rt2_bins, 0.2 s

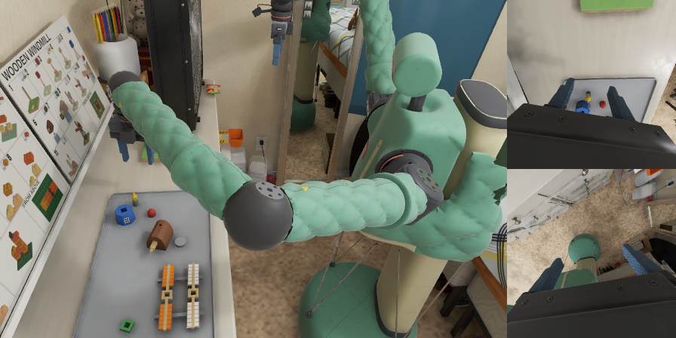R 493 -227 1238, 0 0 -100, 0 -100 0, 110. L 819 261 1091, 0 -1 -100, -100 -2 0, 62. Base. Camera 403 1045 1714, 9 -79 -61, -99 -15 5

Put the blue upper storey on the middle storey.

0 128 128 128 128 128 128 0 127 164 122 129 128 116 112 128 128 128
